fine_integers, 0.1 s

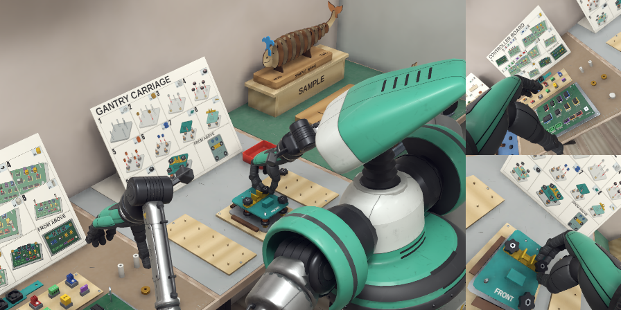R 490 -178 909, 0 0 -100, 100 4 0, 16, tips 9 32 123, 24 62 125, 5 64 125, -10 40 59, -21 39 54. L 363 381 1115, 0 0 -100, -100 0 0, 96, tips 15 12 123, 21 -106 124, 4 -106 125, -13 -107 122, -28 -104 102. Base. Camera -591 1088 2065, 58 -62 -53, -73 -68 -1
49009,-17804,90936,-21759,-22605,6,1638,872,3150,12350,2369,6198,12469,539,6378,12531,-970,4000,5916,-2117,3945,5376,36250,38056,111490,22207,-22215,11,9600,1503,1201,12308,2110,-10567,12423,396,-10621,12530,-1254,-10690,12154,-2815,-10438,10221,0,0,0

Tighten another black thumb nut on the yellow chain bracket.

49101,-17940,90864,-24397,-19799,113,51,1998,6053,11206,2114,4888,11999,529,4767,11829,-978,4055,5800,-2106,4023,5255,36304,37998,111546,22210,-22219,5,9600,1503,1201,12308,2110,-10567,12423,396,-10621,12529,-1254,-10690,12154,-2815,-10438,10221,1,-2,0
